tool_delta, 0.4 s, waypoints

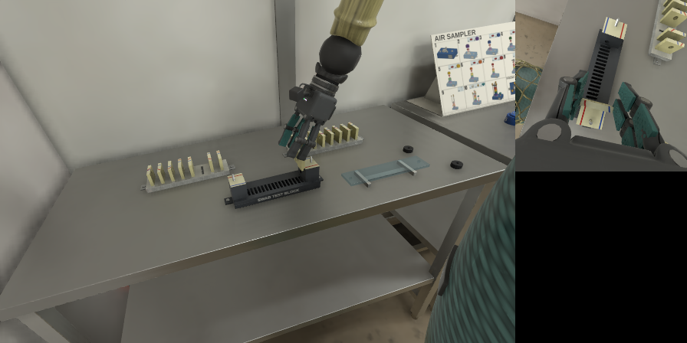R 60 331 575, -46 88 -13, -26 0 97, 51. Base. Camera 457, -5 57 82, 100 10 0

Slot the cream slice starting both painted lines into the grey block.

R480501532500500500490 B501500500
